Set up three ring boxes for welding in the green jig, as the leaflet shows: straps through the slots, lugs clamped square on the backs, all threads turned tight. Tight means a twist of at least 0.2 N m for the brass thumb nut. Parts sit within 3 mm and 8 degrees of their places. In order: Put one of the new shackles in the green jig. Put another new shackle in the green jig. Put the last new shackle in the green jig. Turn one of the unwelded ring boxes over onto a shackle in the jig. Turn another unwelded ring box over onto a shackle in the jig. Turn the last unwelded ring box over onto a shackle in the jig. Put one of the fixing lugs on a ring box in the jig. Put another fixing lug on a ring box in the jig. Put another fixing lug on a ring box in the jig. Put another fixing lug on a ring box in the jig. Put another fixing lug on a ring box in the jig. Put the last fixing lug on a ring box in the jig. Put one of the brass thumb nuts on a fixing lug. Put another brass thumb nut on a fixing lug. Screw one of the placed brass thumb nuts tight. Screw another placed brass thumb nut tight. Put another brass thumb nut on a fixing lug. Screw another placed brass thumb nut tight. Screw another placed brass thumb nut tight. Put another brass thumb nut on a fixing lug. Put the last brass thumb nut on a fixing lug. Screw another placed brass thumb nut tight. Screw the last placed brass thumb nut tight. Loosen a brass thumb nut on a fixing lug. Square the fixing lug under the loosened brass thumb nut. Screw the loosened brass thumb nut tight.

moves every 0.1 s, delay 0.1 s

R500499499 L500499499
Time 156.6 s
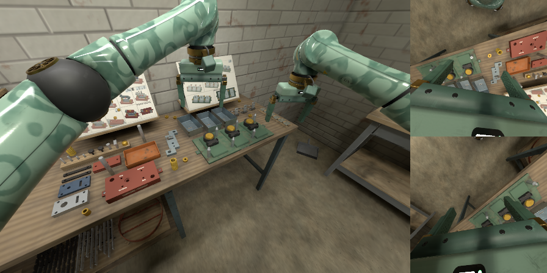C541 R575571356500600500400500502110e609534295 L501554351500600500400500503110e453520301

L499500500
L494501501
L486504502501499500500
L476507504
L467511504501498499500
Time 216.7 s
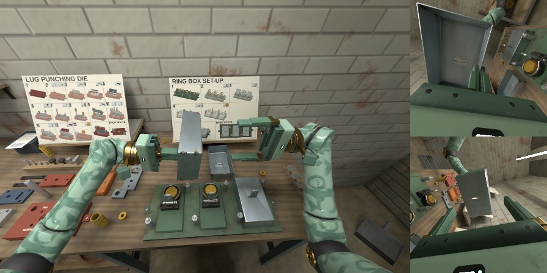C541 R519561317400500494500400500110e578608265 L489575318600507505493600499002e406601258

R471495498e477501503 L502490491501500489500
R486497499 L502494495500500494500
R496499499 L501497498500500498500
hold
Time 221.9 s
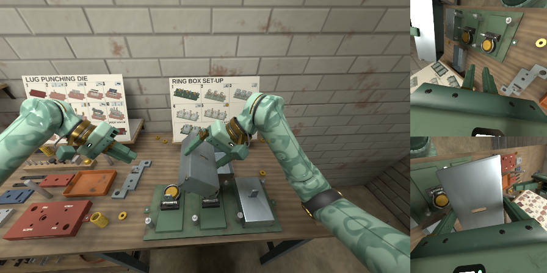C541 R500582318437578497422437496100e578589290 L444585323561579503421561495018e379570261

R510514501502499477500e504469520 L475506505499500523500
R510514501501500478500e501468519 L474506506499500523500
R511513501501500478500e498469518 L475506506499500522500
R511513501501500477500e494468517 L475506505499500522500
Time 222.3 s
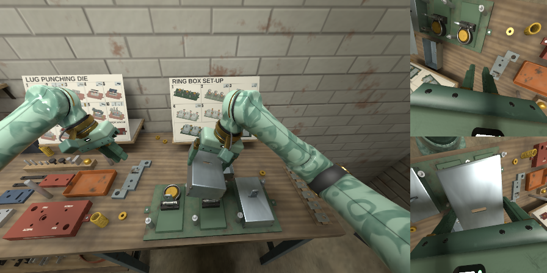C541 R504589318468595498405468495100e580577298 L433589326531595502405531494018e379562267

R510514501501500479500e491472514 L477505505499500521500
R508525501501500483500 L481503504499500517500
R505536500501499488500e494503500 L487502502499500512500
R503534500501499494500 L493500501499500507500
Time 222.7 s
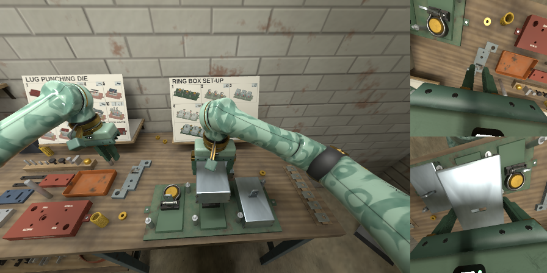C541 R508600319497600500400497494100e577567303 L424591328504600500400504494018e381557271

R501525499
R500513498
hold
hold
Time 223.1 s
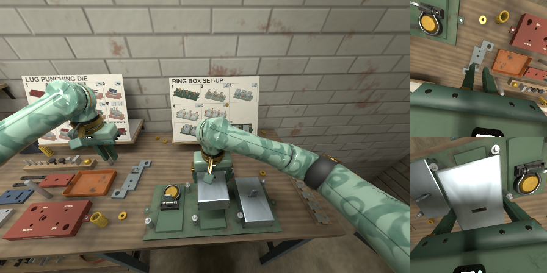C541 R509610319500600500400500494100e576573301 L423591328500600500400500494018e381556272

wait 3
R500497500 L501500498
hold
hold
R500497499
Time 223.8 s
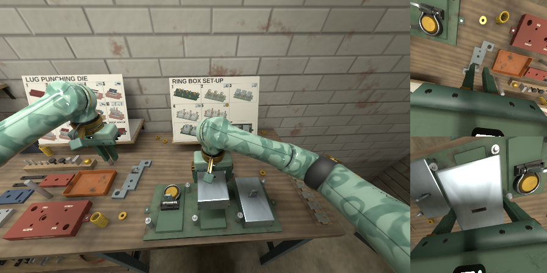C541 R509609319500600500400500494100e576573301 L423591328500600500400500494018e381556272

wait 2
R501500490
R502503480499500500500
R502504476
R501505479e503506496
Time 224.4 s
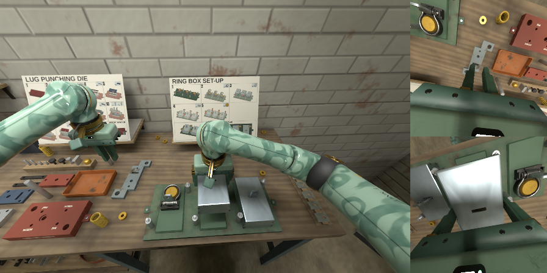C541 R509610315500600500400500494100e577573301 L423591328500600500400500494018e381556272

R501509487
R500511495
R500512499
R500512500
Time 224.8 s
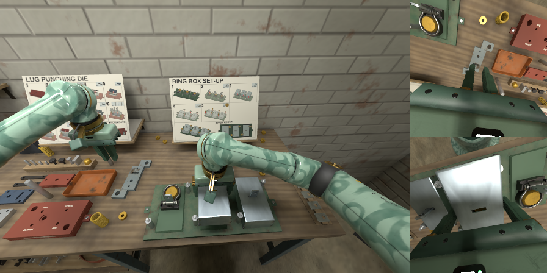C541 R509615310500600499400500494100e578577298 L423591328500600500400500494018e381556272

R500512499
R500512499
R500513500e498514492
R500513500
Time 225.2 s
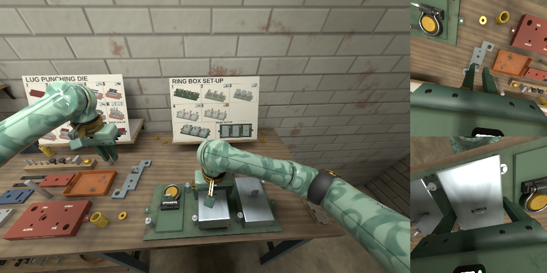C541 R509621310500600499400500494100e578582296 L423591328500600500400500494018e381556272

R500512499
R500510499
R500508499
R500506500
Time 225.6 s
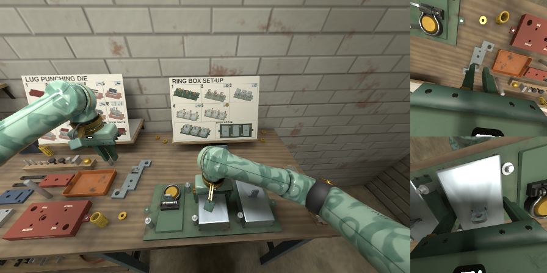C541 R509628309500600499400500494100e578587292 L423591328500600500400500494018e381556272

R500503499
hold
hold
hold
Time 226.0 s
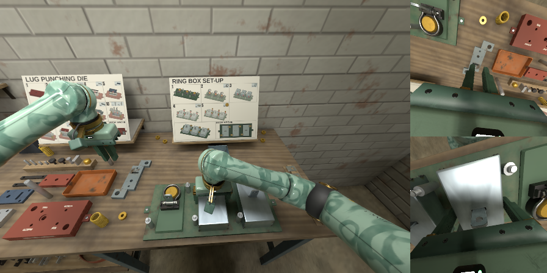C541 R509629310499600500400499494100e578589291 L423591328500600500400500494018e381556272

hold
R500502499
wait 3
R500500500500500500500
hold
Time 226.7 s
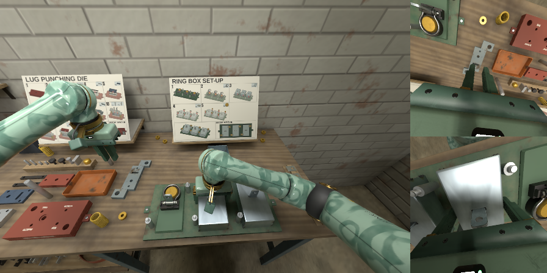C541 R509629310499600500400499494100e578589291 L423591328500600500400500494018e381556272

hold
hold
R500499500500500499511
hold
hold
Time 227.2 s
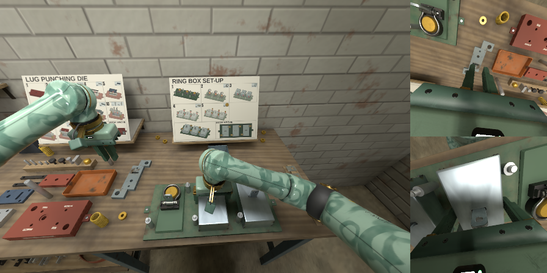C541 R509629310498600500400498494100e578589290 L423591328500600500400500494018e381556272

R500500499
R500497499
R501487499499500499500
R501474499
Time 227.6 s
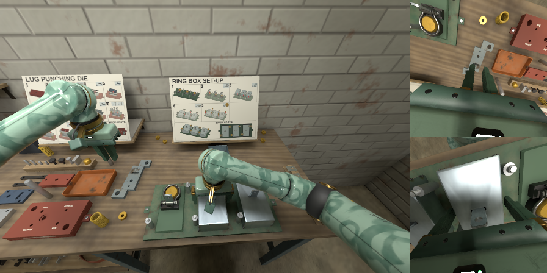C541 R509629310499600500400499494110e578588291 L423591328500600500400500494018e381556272

R501459499500500499500
R504454505500500500460e503464521
R511465521500500501460e508475512
R519480537499500501460e511488504
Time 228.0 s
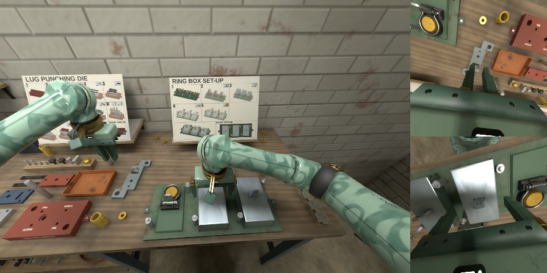C541 R510614310500600500400500494110e579576299 L423591328500600500400500494018e381556272

R524491546499500502460e510497499
R525497549500500502460e507502496
R525500549501500502462e502504497
R525500549501501502500e498503499
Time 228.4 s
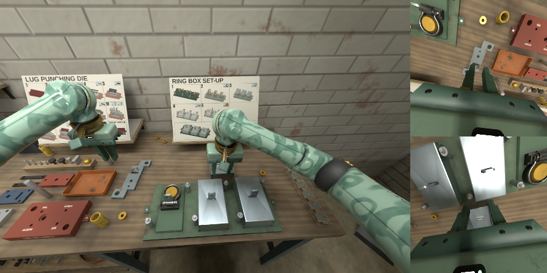C541 R519608329497600498400497494031e583573299 L423591328500600500400500494018e381556272

R526500550501501502500e494501502
R524503548e489501503
R520514541501500501500
R514522531502500501500
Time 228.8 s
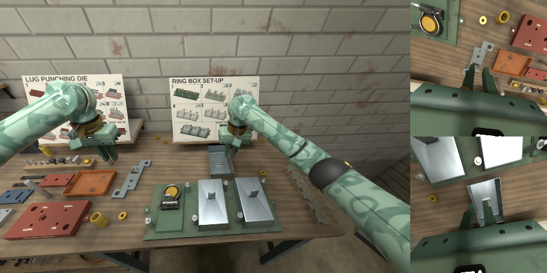C541 R530609350494600498400494494020e580574300 L423591328500600500400500494018e381556272

R507525516
R501522504
R499513500
hold
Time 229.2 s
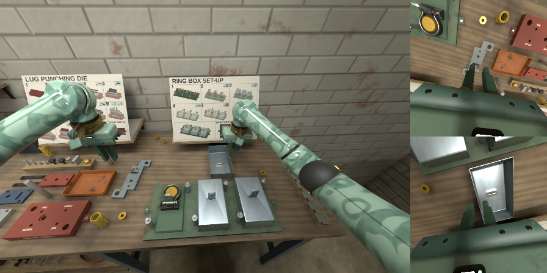C541 R534618358493600499400493494020e576577299 L423591328500600500400500494018e381556272

hold
hold
R500511503
R500522506500499500500
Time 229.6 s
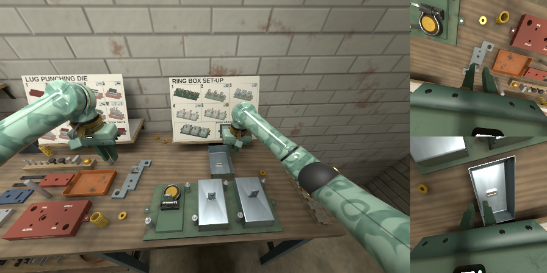C541 R534619358493600500400493494020e576578299 L423591328500600500400500494018e381556272

R499525505
R498522503
R499521501
R499518500
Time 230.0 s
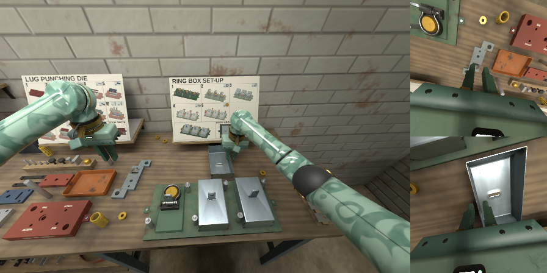C541 R533629360493600499400493493020e572580298 L423591328500600500400500494018e381556272

R499511499
hold
hold
R500499500500500500480
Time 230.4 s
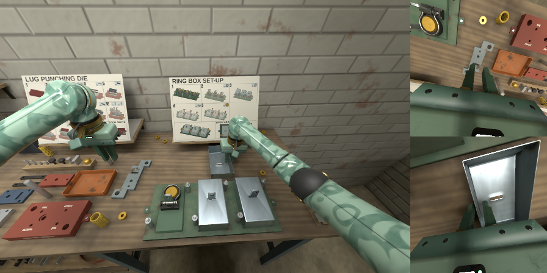C541 R533635360493600499400493493020e571582297 L423591328500600500400500494018e381556272

hold
hold
hold
hold
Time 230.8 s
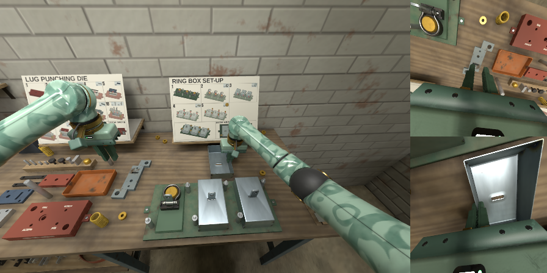C541 R533635360494600499400494493002e571581297 L423591328500600500400500494018e381556272

hold
R500494497496500501500 L500500499500500500540
R500489494493500501500 L500500499500500500540
R500486494491500501500 L500499499500500500540
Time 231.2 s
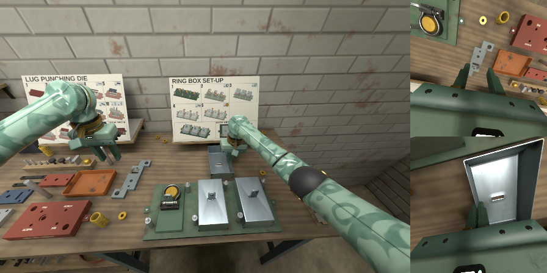C541 R533634359494600495400494493002e570581297 L423591328500600500400500494054e381556272

R500486494491500501500 L500499499501500500540
R500485494492500500500 L500499499501500500531
R500486494493500500500
R500487495493500501500
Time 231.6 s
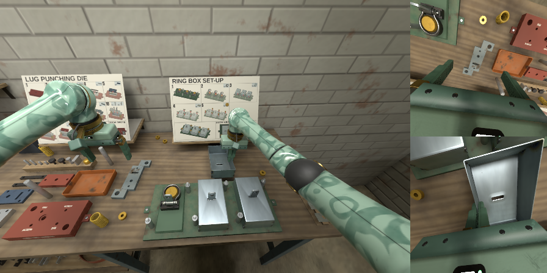C541 R533629357495598483400494494002e567576300 L423591328500600500400500494110e381556272

R500486495492500501500
R500485495492500500500
R500484495492500500500
R500485495493500500500
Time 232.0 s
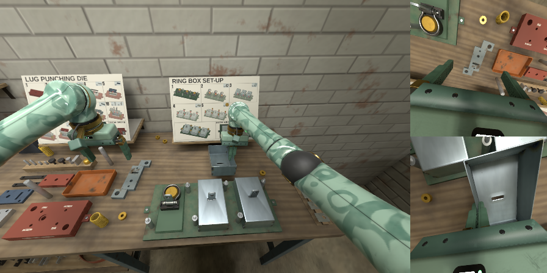C541 R533624355495596471400494495002e564571303 L423591328500600500400500494110e381556272

R501485495494501500500
R500487494496501501500
R500487494497500501500
R501483495
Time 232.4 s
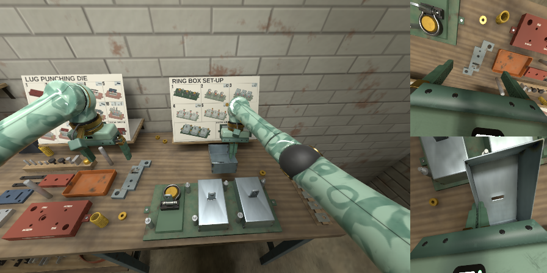C541 R533619352496593464400494496002e562567305 L423591328500600500400500494110e381556272

R500475498499500501500e511485505
R499467499499500502500e515477506
R498463497500501504500e520476506 L501499499500500499500
R493467491501503512500e531490500 L508497498500500495500
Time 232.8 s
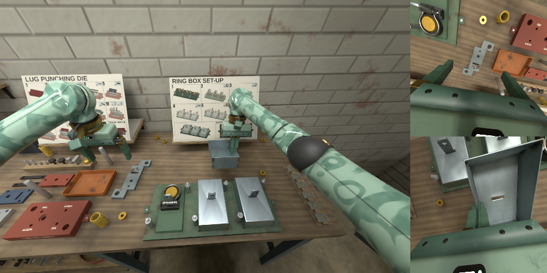C541 R533608352495593463400493495002e566562306 L423591328500600500400500494110e381556272

R487474484501504519500 L516493496501500489500
R485481481501504523500 L526490494501500483500
R484483481502504524500 L531487494501500479500
R484484481502504523500 L533486494502500478500
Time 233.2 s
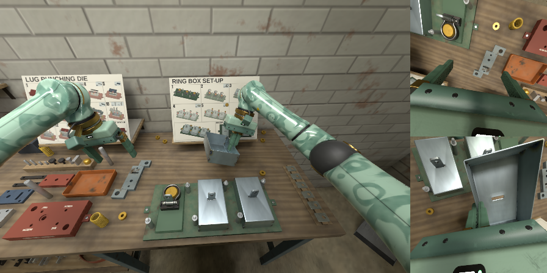C541 R528599346469589467406467500002e580563304 L431588326519598501402519494110e381557271

R485483481502505523500 L535485493502500477500e500516493
R485483481502505523500 L535485493502500476500e502519493
R486483482502504523500 L534484493501500476500e503520493
R486482482502504524500 L534483493501500476500
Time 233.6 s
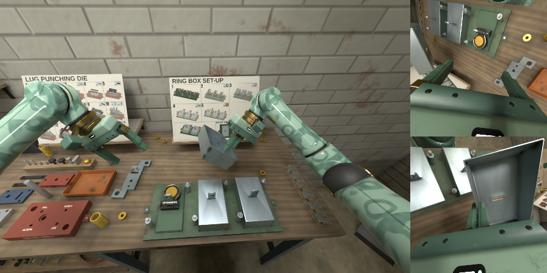C541 R521592338440575474421438504002e589575296 L446582324551586503414551495110e381563268

R486482482502504524500e503533474 L534483493502500476500
R486482482503504523500e497533473 L534484493502500477500
R486482481503504522500 L533484493501500477500
R487482481502504522500 L532483493501500476500
